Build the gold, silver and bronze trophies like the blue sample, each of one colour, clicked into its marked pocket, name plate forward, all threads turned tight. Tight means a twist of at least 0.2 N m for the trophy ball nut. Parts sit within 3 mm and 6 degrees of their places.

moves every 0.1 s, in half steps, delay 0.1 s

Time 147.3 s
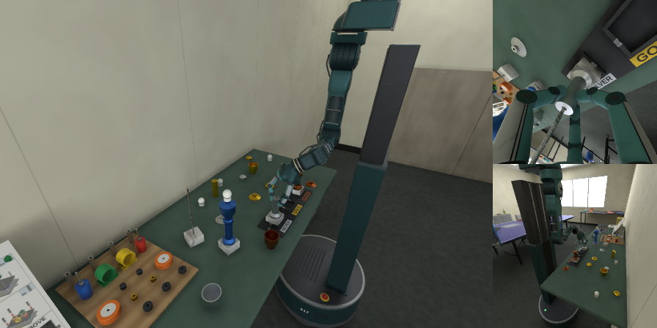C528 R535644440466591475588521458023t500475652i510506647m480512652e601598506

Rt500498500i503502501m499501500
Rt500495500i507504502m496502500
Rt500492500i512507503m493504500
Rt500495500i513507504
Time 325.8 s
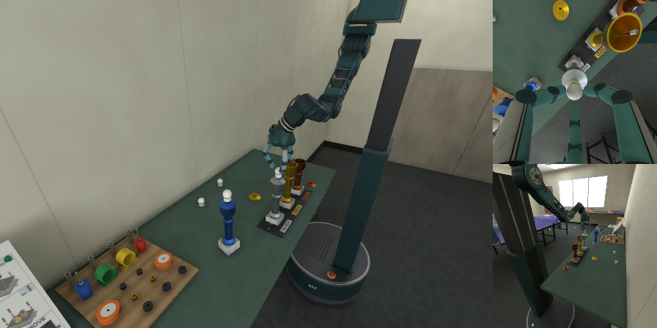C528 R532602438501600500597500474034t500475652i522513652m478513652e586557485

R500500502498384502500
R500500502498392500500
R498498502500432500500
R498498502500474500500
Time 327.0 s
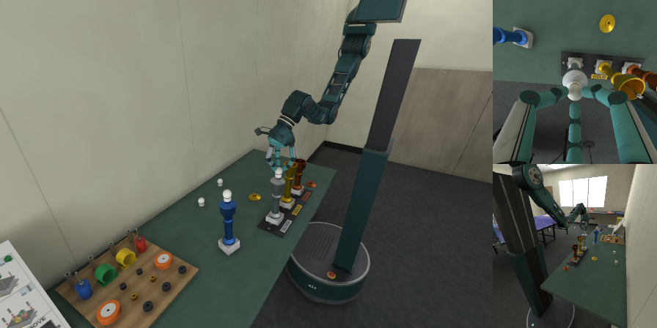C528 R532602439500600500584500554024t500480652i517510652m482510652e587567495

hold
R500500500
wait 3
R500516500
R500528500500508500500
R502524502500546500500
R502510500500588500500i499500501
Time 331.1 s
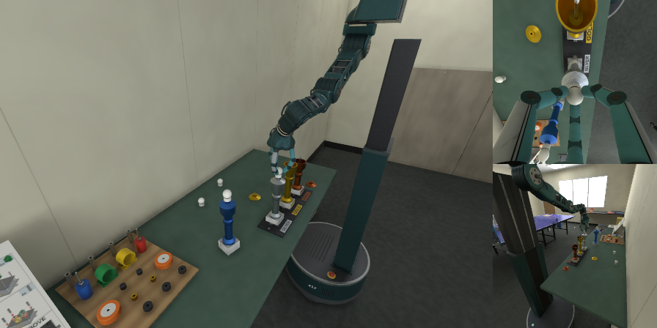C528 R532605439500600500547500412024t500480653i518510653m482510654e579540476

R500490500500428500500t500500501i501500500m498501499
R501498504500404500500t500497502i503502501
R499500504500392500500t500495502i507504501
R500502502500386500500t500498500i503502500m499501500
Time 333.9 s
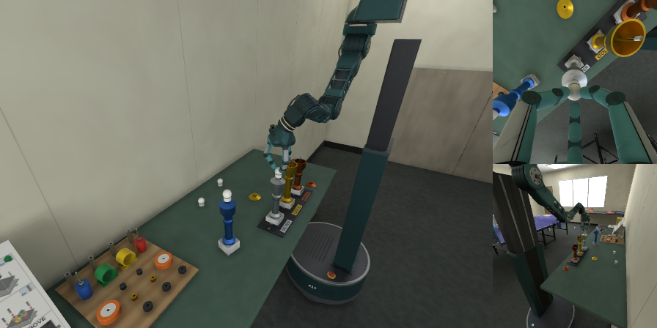C528 R532602439501600500598499482021t500481652i515509652m483510653e587560487

R500500502500388502500
R500498502500426502500
R500498502500470500500
R500500500
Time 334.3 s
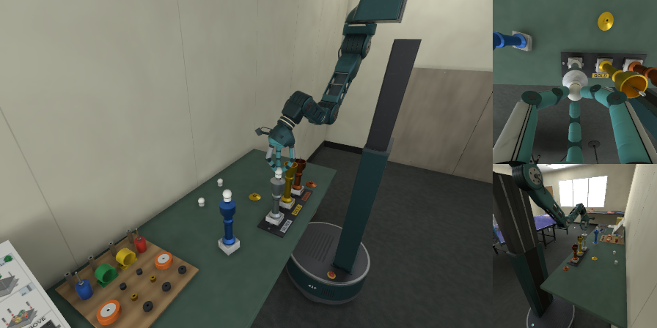C528 R532602439499600500585501552022t500481653i517510652m483510653e587567495

hold
R500502500
R500514500
R500526502500506500500
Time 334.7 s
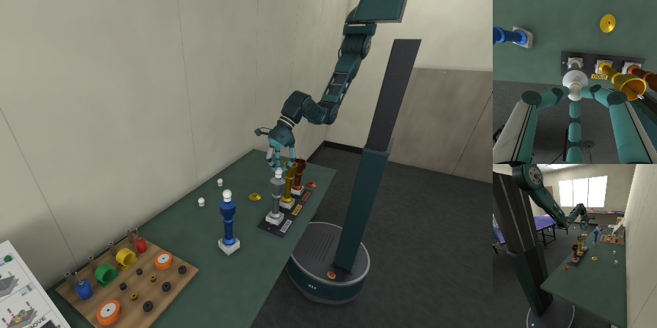C528 R532602438500600500584500554022t500481653i517510652m483510653e587567496

R502522502500542500500i500500501
R502512500500584500500
R500508498500610500500m502499499
R500506498502616500500t500502499i497499500m503498499
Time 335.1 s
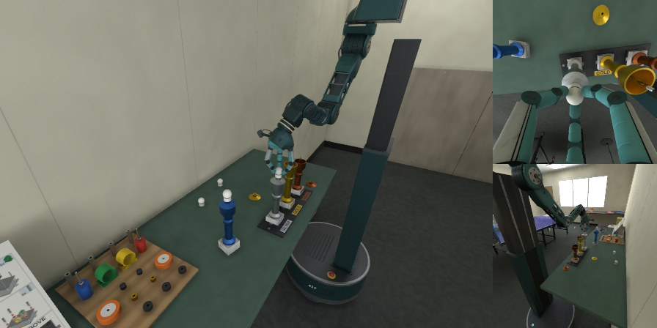C528 R532605439500600499596500528025t500479653i518511653m482511653e588566493

R500506500502618500500t500502498i496498498m504498498
R500504500502616500500t500503498i495497497m505497498
R500504500502602500500t500504498i494496496
R500504500502586500500
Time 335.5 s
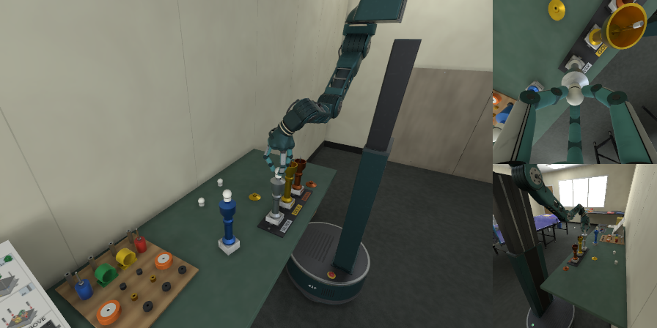C528 R532606439500600499585500448025t500479652i518511653m482510652e585555483

R498502500500574500500
R500492500500552498500
R500478500
R500478500500480500500
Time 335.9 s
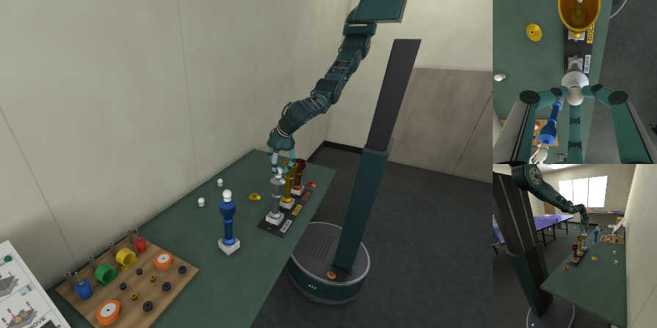C528 R532605439500600500548500412025t500479652i518510652m482510653e579540476

R500486500500440500500t500501501i500500501m499500500
R504498503500412500500t500499502i503501503
R502498502500396500500t500498502i505503504
R499500504500388502500t500499500i502501501
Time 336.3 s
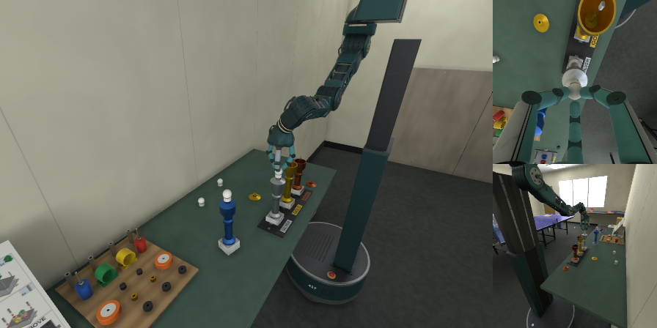C528 R532602438501600500575499434021t500481652i516509652m484509652e583550480

R498500502500386502500i499500499
R500502502500384500500
R500500502500384500500
R500504502500398502500
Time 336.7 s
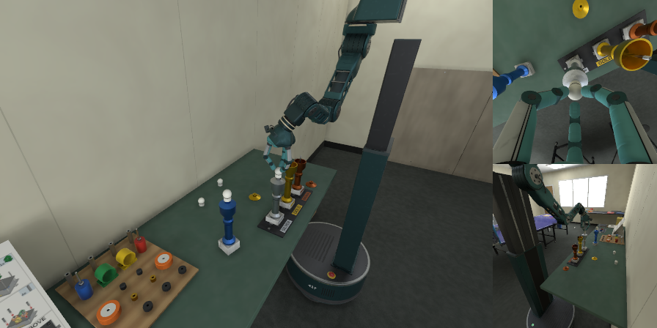C528 R532602438500600500600500509023t500480652i517510653m483510652e588564491

R500516502500440502500
R500526502500492500500
R500520500500552498500
R500510500500596498500m501499501
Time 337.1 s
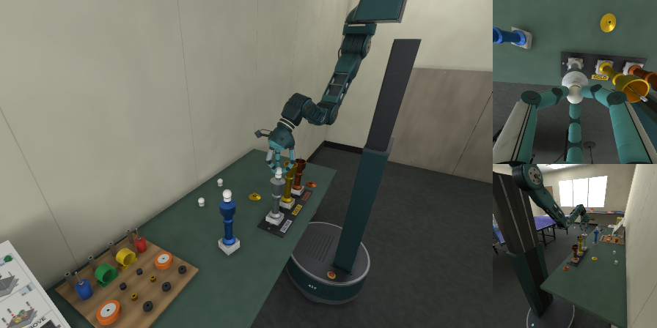C528 R532605439499600500586501552024t500480653i518510653m482510652e588568496

R500506500500616500500i498499499m503498501
R500504500502618500500t500502499i496498498m504498500
R500504498502618500500t500503500i495497498m506497499
R500504500502614500500t500504499i494496497m506496497
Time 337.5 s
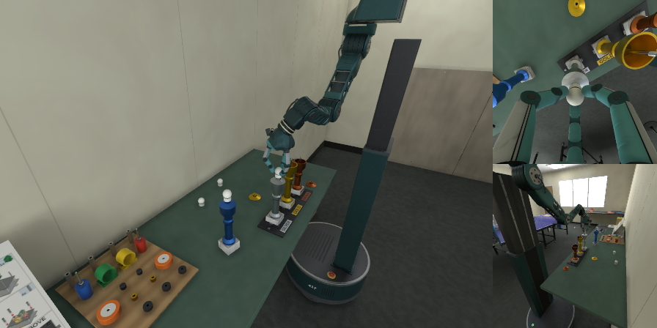C528 R532606439500600499598499481026t500479653i519511653m482511654e587561488

R500502500502598500500t500505499i492496497m507496496
R500504500502582500500
R500502498502570500500
R500490500502546500500t500501500i499499500m501500500
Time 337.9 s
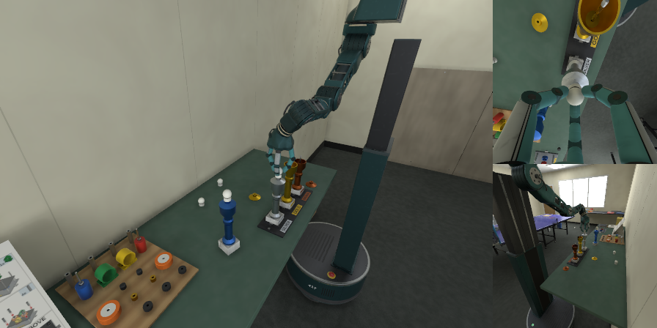C528 R532606439500600499563499422025t500480653i518511653m482510653e581546479

R500478500502516500500t500501499i497499500m501499499
R500478500500472500500t500502498i496498499
R502488500500434500500t500503498i495497499
R503498505500408500500t500501500i496498498
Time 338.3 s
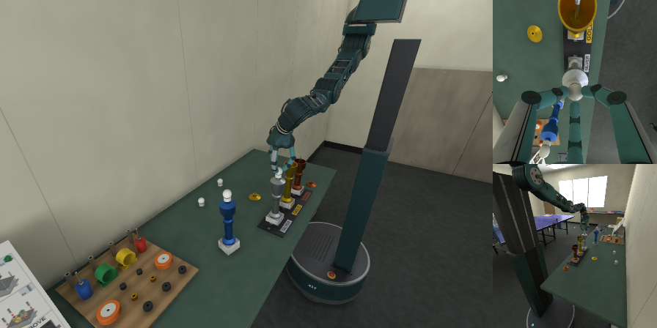C528 R532603438500600500553500415022t500481652i517510653m483510652e580542477

R502500502500394500500t500499501i498499499
R499500504500388500500i501501500
R498500502500386502500i503502501
R498500502500384502500m499500501
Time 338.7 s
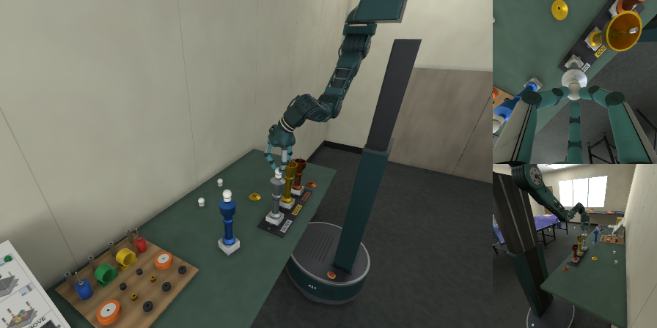C528 R533602438501600500596499472020t500481652i514508652m484509652e586559486

R500500502500384500500
R500506502500406500500
R500520502500450502500
R500524500500506500500
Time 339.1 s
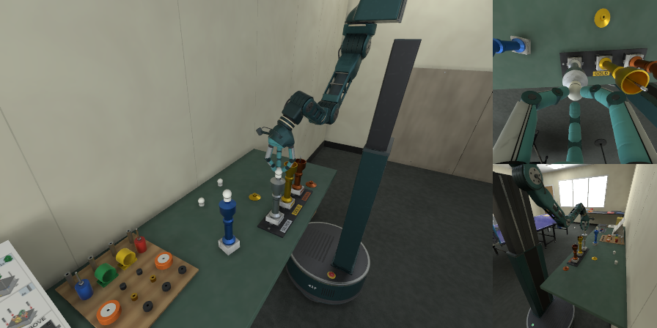C528 R532603439500600500588500548022t500481652i517510652m483510653e587567495

R502518500500562498500m500500499
R502510500500600498500m502499499
R500506500500616500500m503498498
R500506500502618500500t500502499i497498499m504498498
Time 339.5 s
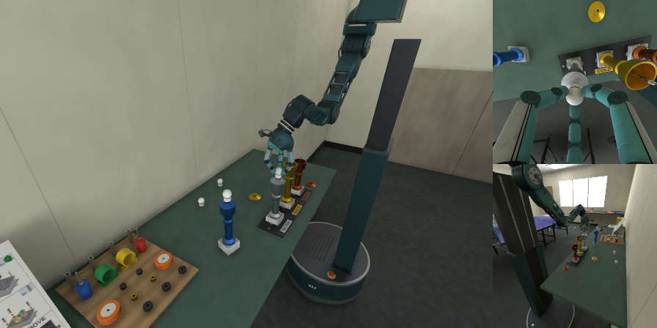C528 R532606439501600500598499518025t500479653i518511653m482511653e588565492

R500504500502620500500t500504499i496498499m505497498
R500504500502612500500i495497499
R500504500502594500500
R498504500502580500500
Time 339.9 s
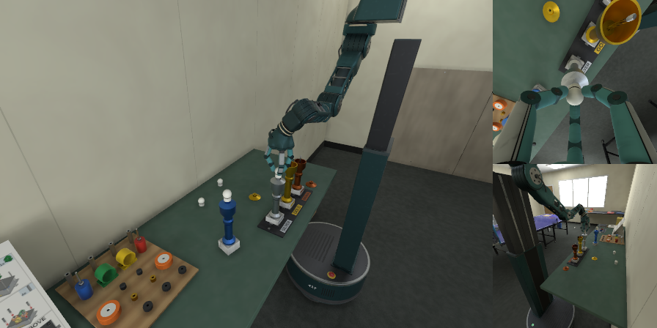C528 R532606439500600499581499441025t500479653i518511653m482510652e584553482

R498500500502568500500
R500488500502542500500
R500478500502508500500
R498480500502462500500t500501499i499500499m500500501
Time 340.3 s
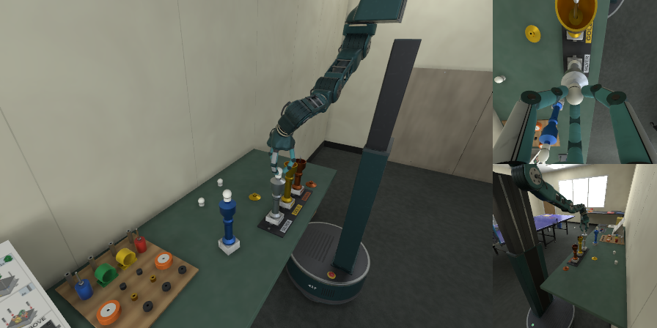C528 R532605439500600500547500412024t500479653i518510653m483510652e579539476

R500490502500428500500t500501499
R503498505500406500500i500500498
R501500504500392500500m499501500
R500500502500386502500t500499500i501500500
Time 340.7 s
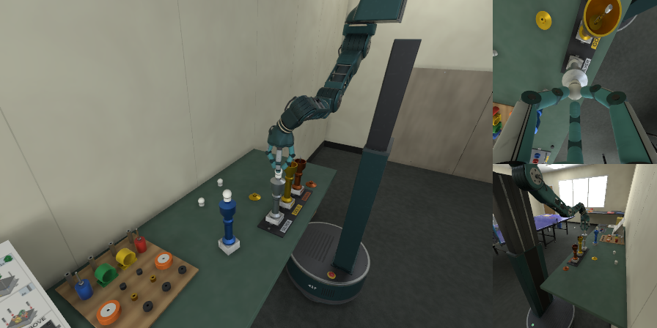C528 R532603438501600500579499439022t500481652i517510652m483510653e584552482

R498500502500386502500
R500500500500384500500
R500500502500384500500
R500500502500414502500
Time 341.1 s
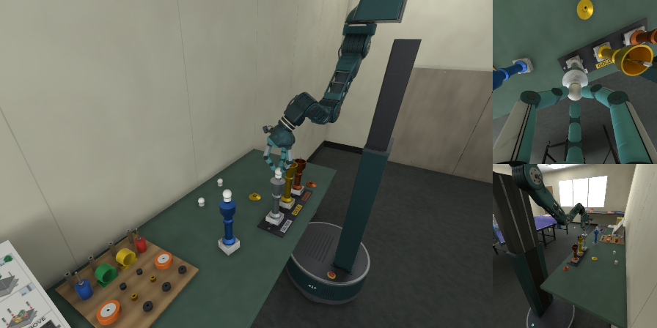C528 R532603438500600500598500518023t500480652i517510652m483510653e588565491

R498500502500458502500
hold
R500500500
hold
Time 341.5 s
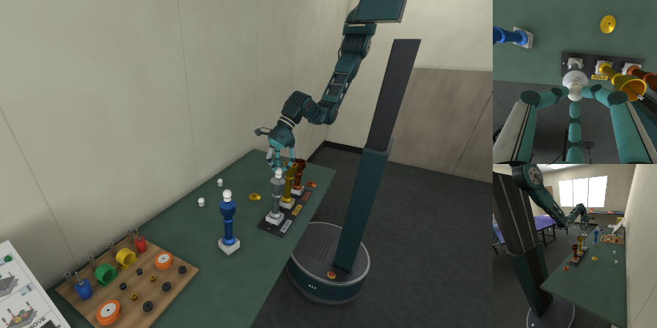C528 R532603439499600500584501554023t500480652i517510652m483510653e587567496

R502508502
R502522502
R500524502500530498500
R500514500500574498500
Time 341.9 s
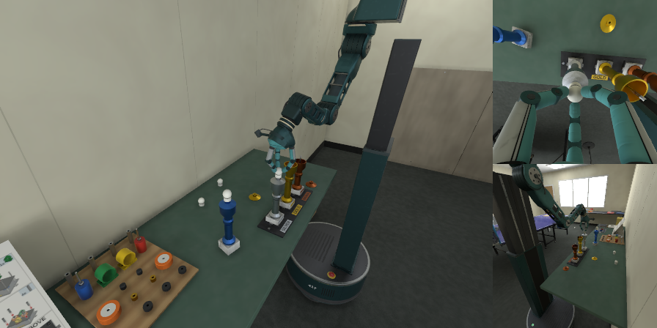C528 R532604439499600500584500554024t500480652i517510652m483510653e588568496

R500506498500604500500t500501501i499499501m502499500
R500506498500616500500t500503501i498499501m504498499
R500504498502618500500t500504501i497498501m505497499
R500504500502618500500t500505499i495497499m506497498
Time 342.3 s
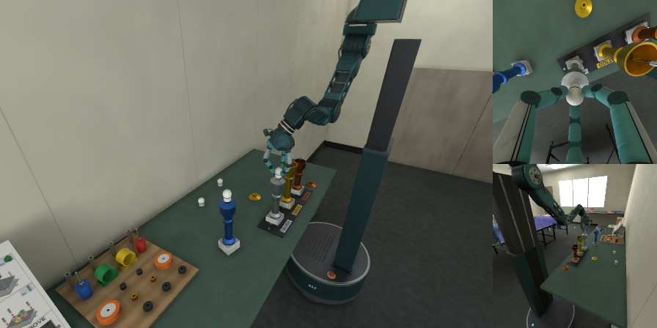C528 R532606439500600499600499493026t500479653i519511653m482511653e588563490

R500504500502606500500t500506497i493496497m507496497
R500504500502588500500t500507495i492495495
R500504500502576500500
R500498500502562500500
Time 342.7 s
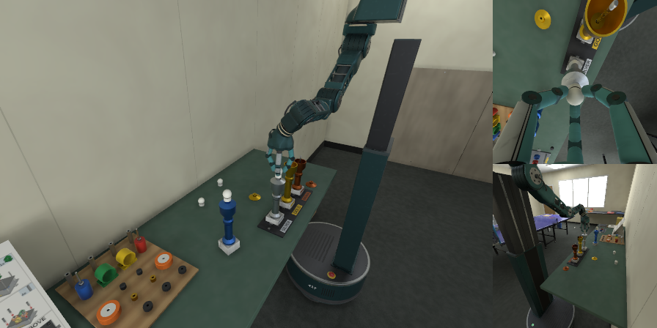C528 R532606439500600500569500427025t500479653i518511654m483510653e582548480

R500482500500536500500t500501500i498499499m501500500
R500474500500498500500t500502500i497498499m501500499
R500482500500454500500t500503501i496498499
R504494503500420500500t500501501i495497499
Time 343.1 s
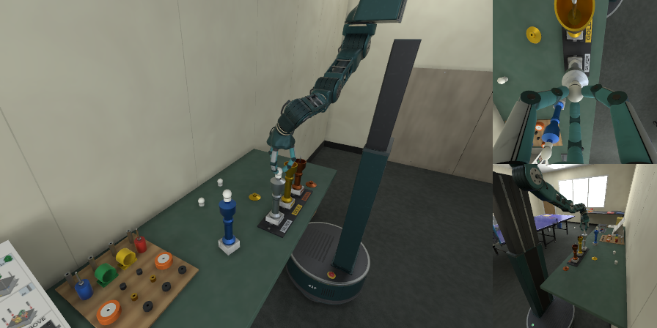C528 R532603438500600500548500412023t500480652i518510653m483510652e579541477

R504500503500402500500t500499500i499499500
R500500502500392500500i501501500m499500501
R498500502500386500500
R498500502500384500500
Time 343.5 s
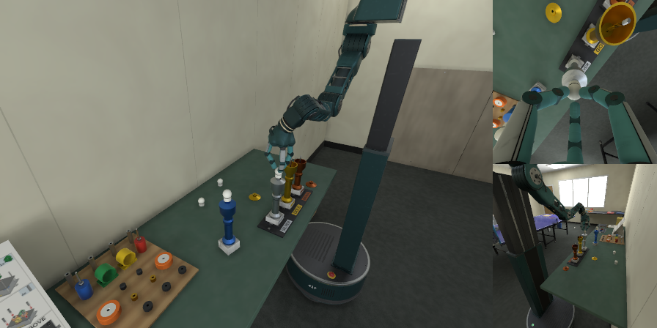C528 R532603438500600500592500460021t500481653i515509652m483510652e586557484

R500500502500384500500i501501501
R500502502500388502500
R500512502500422502500
R500524502
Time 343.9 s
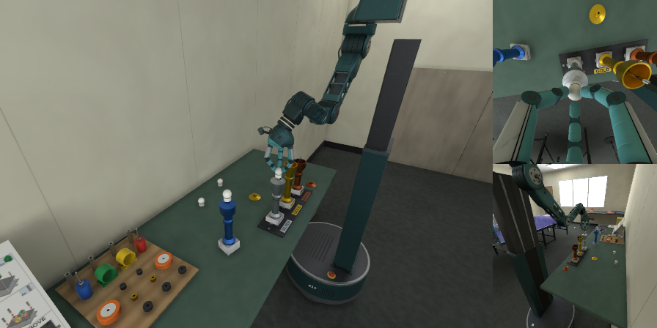C528 R532603438500600500591500541023t500480653i517510653m483510653e588566494

R502522500500530498500
R502514500500582498500i500500499
R500508500500610500500i499499498m502499499
R500506500502618500500t500502499i497498497m503498498
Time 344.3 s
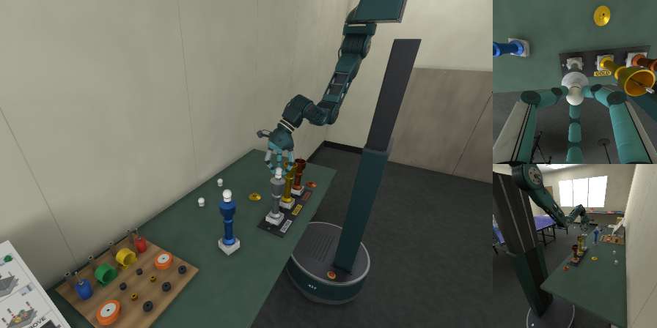C528 R532606439500600500595500530026t500479653i518511653m482511653e588566494

R500504500502620500500t500503499m505497498
R500504500502618500500t500505499i495497498
R500502500502604500500t500506499i494496499m506496498
R500502500502586500500
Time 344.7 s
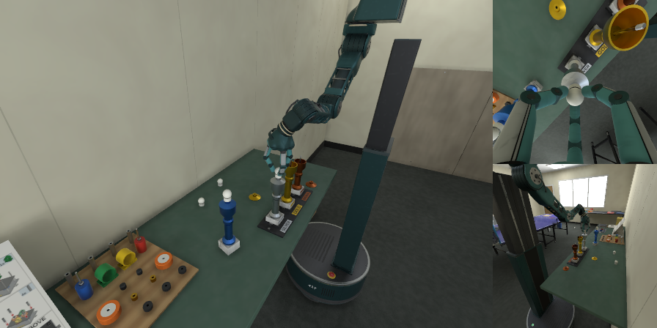C528 R532606439500600499587499450025t500479653i518511652m482510652e585555484

R500502498502576500500
R500496500502558500500t500501499i499499500m501499500
R500482500502530500500i498499499
R500478498502490500500t500502497i497498499m503499499
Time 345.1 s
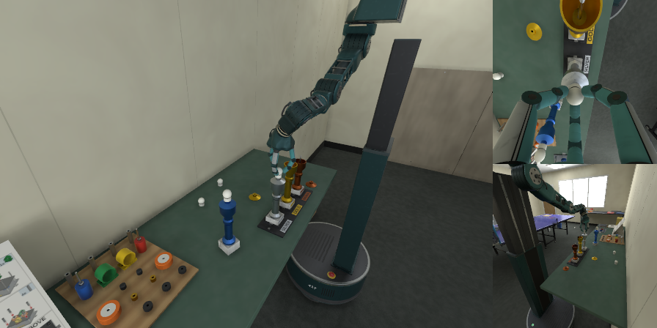C528 R532606439500600500549500413025t500479653i518511653m482510653e579540476

R500484500500448500500t500503497i496497498
R504496503500418500500i496497498m501500499
R501498504500400502500t500500501i499499499m499500500
R499498504500390502500t500498502i501501501
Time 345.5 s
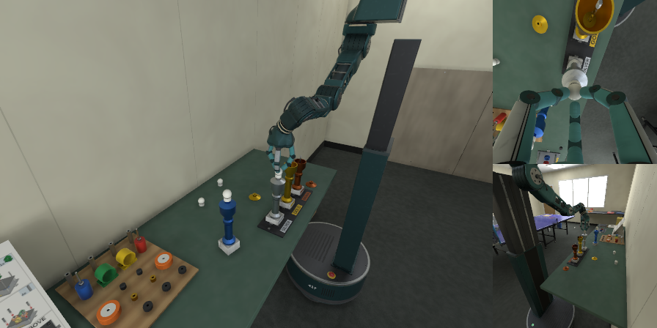C528 R532603438500600500578500438019t500482650i514508651m484509652e585554482

R500500502500386500500i502501501
R498500502500384500500i502501501
R500500502500384500500
R500502502500392502500
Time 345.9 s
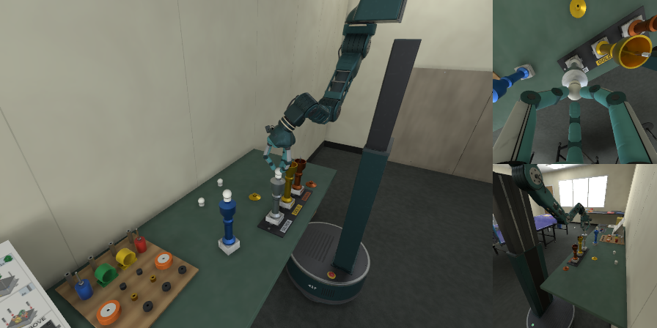C528 R532603438500600500600500505022t500480652i516509652m483510652e588563490

R500514502500430502500
R500524502500480500500
R500522500500542498500
R500512500500590498500
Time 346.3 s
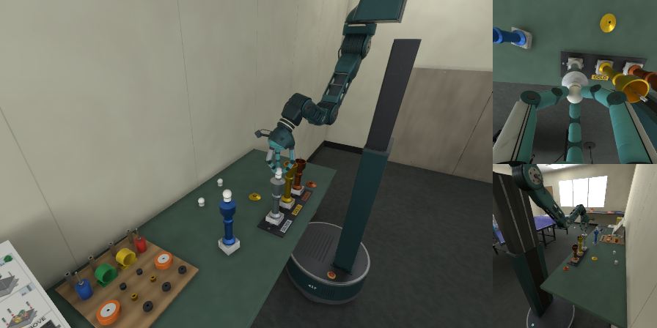C528 R532605439499600500585500553023t500480652i517510652m483510652e588568496

R500506498500612500500t500502500m502499500
R500506498502618500500m503498500
R500504498502620500500t500504500i498499500m504497500
R500504500502616500500i496498500m505497499
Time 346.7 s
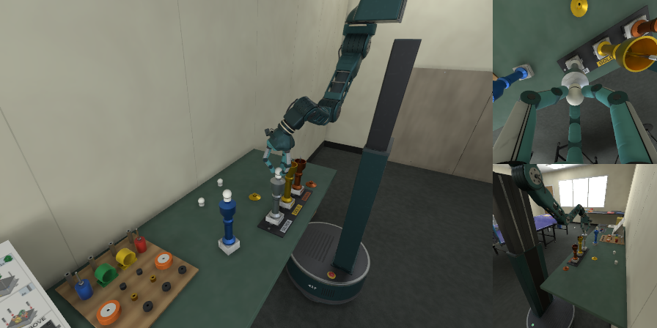C528 R532606439500600500599500485025t500479653i519511653m482511653e587562488

R500504500502600500500t500505499i494497499m506497498
R500506500502584500500
R500506500502574500500
R500494500502552500500t500501498i498499497m501500498
